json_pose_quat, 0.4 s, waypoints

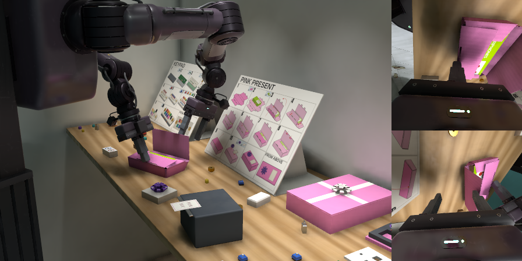R 501 -122 870, -30 27 -92, -94 9 33, 76. L 339 -68 830, 2 -39 -92, 99 -9 7, 0. Base. Camera -580 -913 1265, 79 56 -27, 57 -82 -2
{"right": {"position": [0.501, -0.122, 0.870], "rotation": [0.023, 0.642, -0.738, -0.205], "gripper": 0.076}, "left": {"position": [0.339, -0.068, 0.830], "rotation": [0.154, 0.730, 0.655, -0.122], "gripper": 0.000}, "base": [0.000, 0.000, 0.000]}

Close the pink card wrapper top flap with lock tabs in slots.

{"right": {"position": [0.478, -0.121, 0.857], "rotation": [0.064, 0.612, -0.733, -0.289], "gripper": 0.082}, "left": {"position": [0.340, -0.068, 0.825], "rotation": [0.152, 0.730, 0.655, -0.120]}}
